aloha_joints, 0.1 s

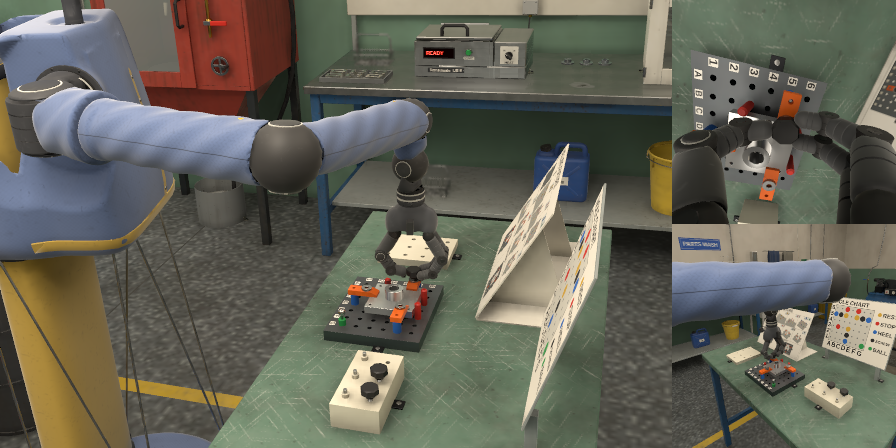R joints 91 27 -99 97 -82 -1 161, 770 -79 77, 0 0 -100, 100 -2 0, 22, tips 0 -24 158, 15 21 160, -15 21 160. Torso joints 747. Base. Camera 871 -1678 945, -15 90 -42, 99 14 -6
[1.584, 0.473, -1.727, 1.698, -1.423, -0.016, 2.816, 0.14, 0.000, -0.024, 0.158, 0.015, 0.021, 0.160, -0.015, 0.021, 0.160, 0.747, 0.000, 0.000, 0.000]

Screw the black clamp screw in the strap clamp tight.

[1.606, 0.470, -1.773, 1.700, -1.384, 0.000, 2.785, 0.16, 0.000, -0.026, 0.158, 0.015, 0.023, 0.160, -0.015, 0.023, 0.160, 0.752, 0.000, 0.000, 0.000]
